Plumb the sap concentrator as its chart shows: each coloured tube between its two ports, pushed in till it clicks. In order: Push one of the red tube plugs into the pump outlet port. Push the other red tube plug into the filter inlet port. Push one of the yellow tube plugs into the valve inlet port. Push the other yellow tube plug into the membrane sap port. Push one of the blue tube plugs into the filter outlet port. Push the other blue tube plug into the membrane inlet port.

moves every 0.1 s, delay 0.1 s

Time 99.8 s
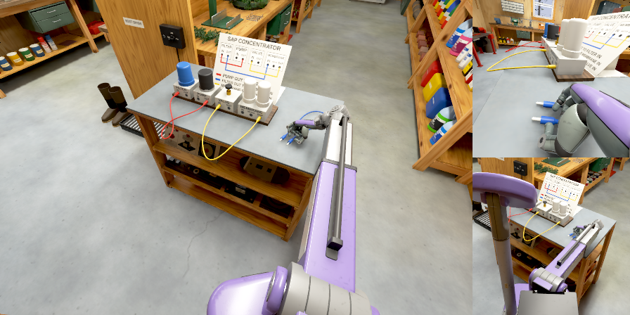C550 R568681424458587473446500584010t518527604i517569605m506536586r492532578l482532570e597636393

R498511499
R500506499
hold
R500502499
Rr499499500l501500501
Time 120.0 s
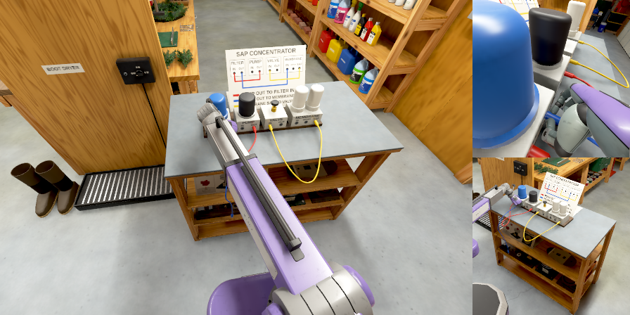C549 R484671436474589538596520517000t517536604i519558603m507532569r493529563l483531556e481622385

hold
hold
hold
hold
Rt502518487i504483488
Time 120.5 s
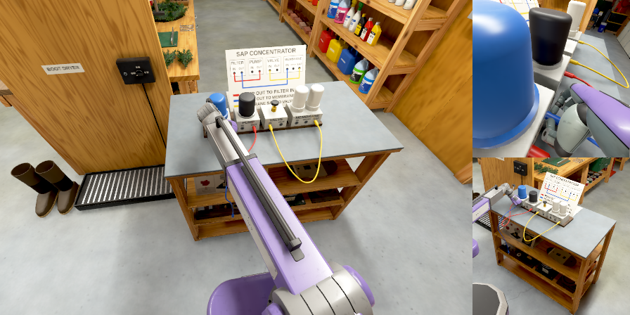C549 R484671436474589537596520517000t517536604i519558603m507532569r493529563l483531556e481621385

hold
hold
hold
hold
hold
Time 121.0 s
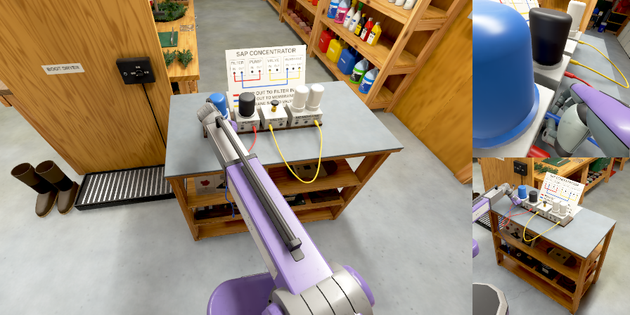C549 R484671436474589537596521517000t517536604i519558603m507532569r493529563l483531556e481621385

hold
hold
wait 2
R501499499
hold
hold
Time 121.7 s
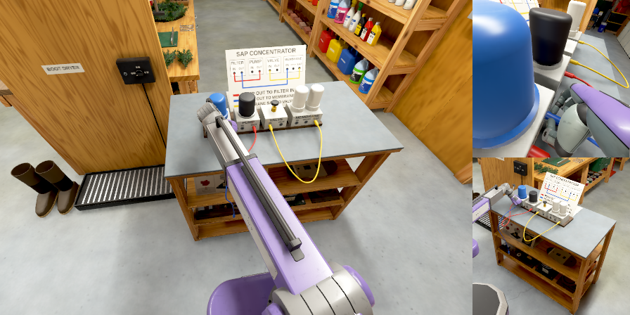C549 R484671436474589537596521517000t516536604i519558603m507532569r493529563l483531556e481621386

hold
R501499499t502517487
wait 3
Rt501516489i503485490l500500501
Rt500507496i501493496
Rt500499500i500501500r501500500l501500500
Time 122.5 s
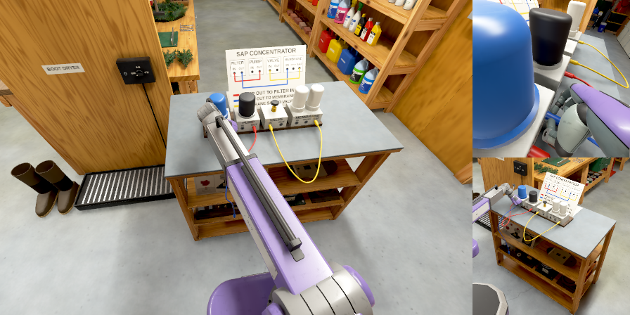C549 R484671436474589537596521517000t516536605i519558603m507532569r492529563l483531556e481621386

Rr501500500l501500500
Rt501499500i500501500r499500500
Rt501499499r499500500
Rt500497500i499502500
Rt500494499i499506501m500500504r500500503l500500502
Rt501493501i499507502m500502506l500500505
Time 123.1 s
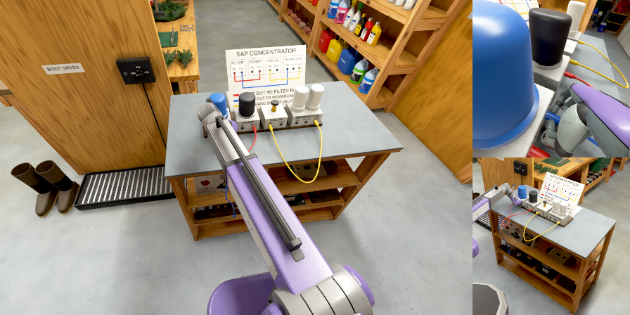C549 R484671436474589537596520517000t516532605i518562603m507532570r493529564l483531556e481621386

Rt501496500m500500509r499501509l499501510
Rt501499500i499502501m499502510r499501506l499501507
R501496497t501499499i500502500m499503509r499501504
R502493494i500501500m499503508r500501503l500500505
R502488489m500501504r500501503l500500505
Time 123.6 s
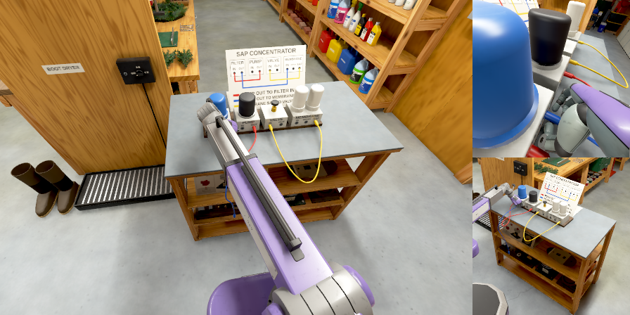C549 R484670435474589537596520517010t518527604i518568605m506535583r492530573l482531565e481621385

R502483484m500501502r500501503
R497480475500500499500m500501502r499501503l500501502
R491482466500500498500l501501502
R485486458500500497500
R481489455500500497500r500500501l500501502
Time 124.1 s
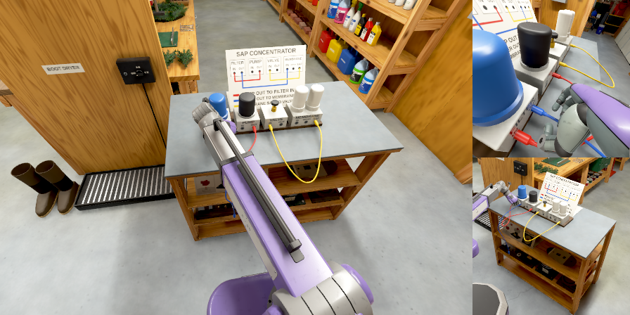C549 R481662422476590538597518517011t518527604i518568605m506536587r491531578l482532570e478614372

R477492451500500496500l500501501
R476493450501500496500
R477493451501500496500
R479493456500500497500
R484495467
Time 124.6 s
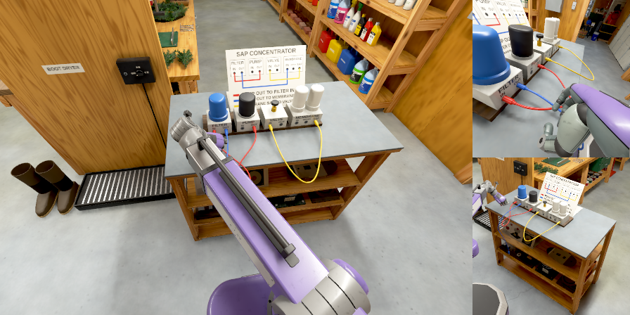C549 R470659399482590539598512518011t518527604i518568605m506536587r491531579l482532570e468613351

R489497477499500499500
R495498488
hold
hold
hold
B500498500
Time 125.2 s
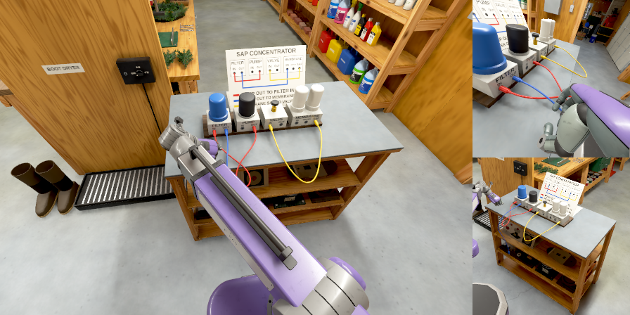C549 R467658393483591538598511517011t518527604i518568605m506536587r491531579l482532570e465612346

B499492500
B498482500
B497470500
B496460500
B495451500
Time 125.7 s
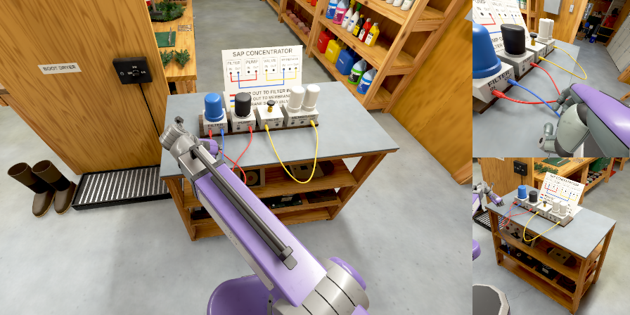C549 R476660399483591538598511517011t518527604i518568605m506536587r491531579l482532570e474614352

R500499499 B494444501
B493439501
B493435500
B493435500
B493433500
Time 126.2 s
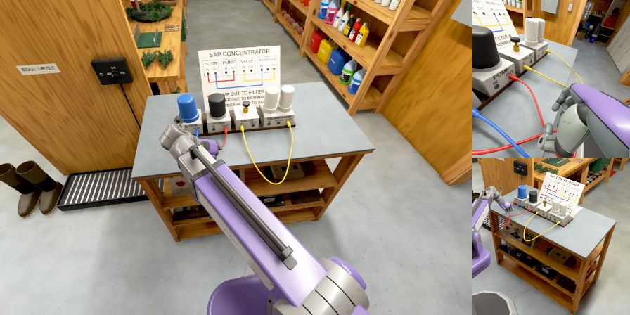C550 R483662389483591538598511518011t518527604i518568605m506536587r491531579l482532570e482616342

B493436500
B494441501
B494447501
B495456500
B496465500
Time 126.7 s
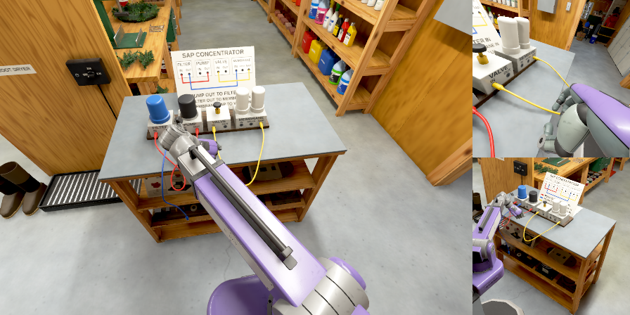C549 R477660392483591538598511517011t518527604i518568605m506536587r491531579l482532570e477615345

B498475500
B499486500
hold
hold
hold
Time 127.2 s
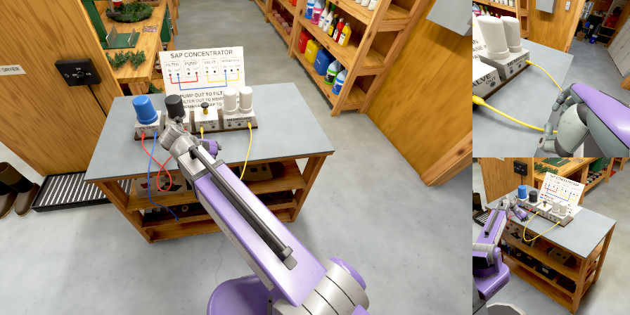C550 R471661390483591538598511519011t518527604i518568605m506536587r491531579l482532570e469615343

hold
hold
R502499495t499498500i499502500
R503499490
R504499480
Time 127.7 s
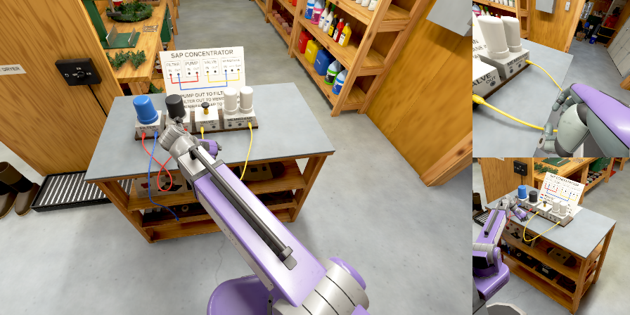C550 R472661388483591538598511518013t517525604i517570605m506537587r491531579l482532570e470615342

R505500472500499500500
R503501467499497498500
R499503466499494496500
R491505472498490493500
R485508479497486491500
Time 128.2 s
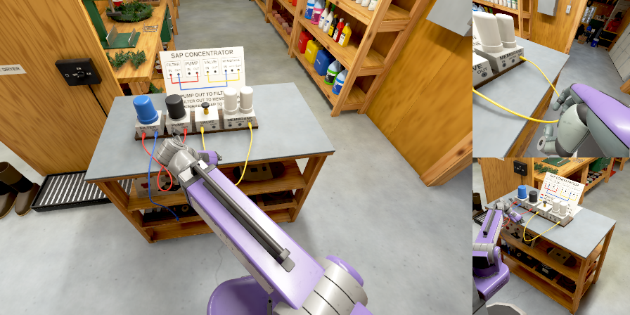C550 R470662373485592536596505528014t517525604i517570605m506537587r491531579l482532570e471616328

R479510487496482489500
R475512491495480487500
R473512492495479486500
R473513492496479485500
R474512491496479485500
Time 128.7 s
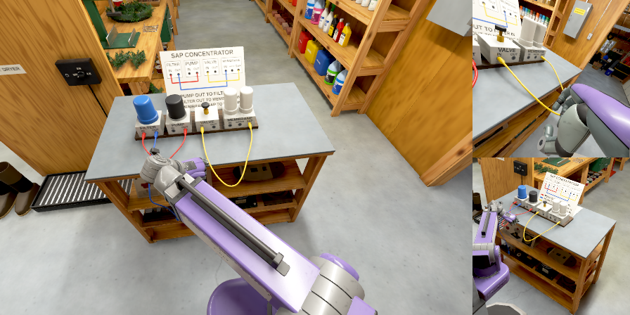C549 R459668372496596526582488555014t517525604i517570605m506537587r491531579l482532570e460623325

R473513490496479485500
R473513489496480485500
R474513489497480485500
R475512488497480485500
R475512487497480485500
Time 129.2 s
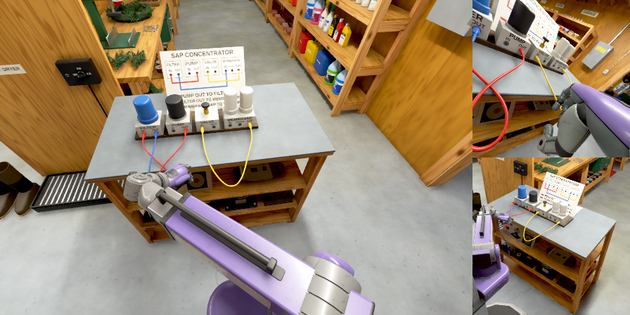C549 R445675366516596522550473582014t517525604i517570605m506537587r491531579l482532570e449630318

R475513486497480484500
R475513486497480484500
R475513487497481483500
R475512489498481483500
R475513492499481483500
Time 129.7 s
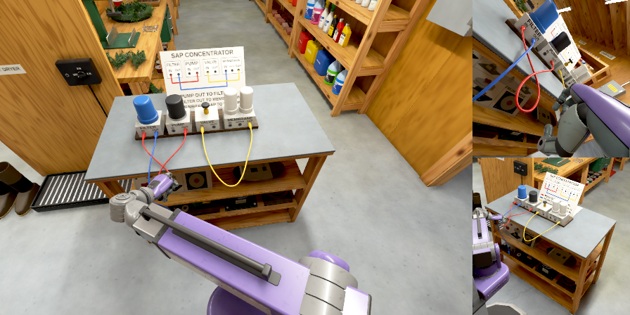C549 R434681361534591526515468593014t517525604i517570605m506537587r491531579l482532570e439639310

R475513494499482484500
R473513496498482483500
R473513497499482482500
R473513497499482482500
R473515497500482482500
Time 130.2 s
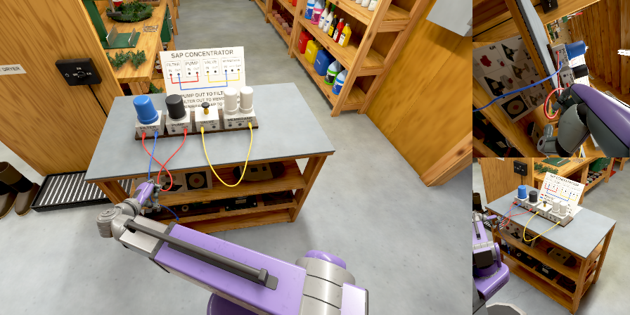C549 R422687359550578537477471593014t517525604i517570605m506537587r491531579l482532570e429648306

R473514496500482482500
R473514495500483482500
R472515495501483481500
R472515494501483481500
R473515493501483481500
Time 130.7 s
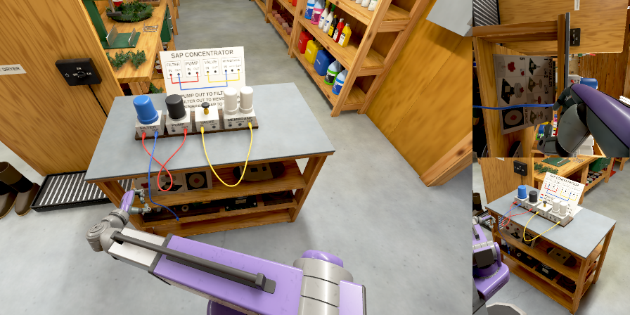C549 R408694357560559554443483581014t517525604i517570605m506537587r491531579l482532570e419658301

R475514493502484482500
R478512493502486485500
R482510495501489487500
R487507496501492491500
R493504497501495495500
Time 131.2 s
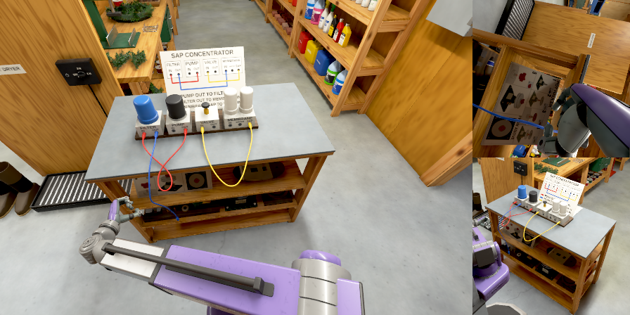C549 R398699355560542568425498566014t517525604i517570605m506537587r491531579l482532570e413666297

R497502498500497498500
R500500500
hold
hold
hold
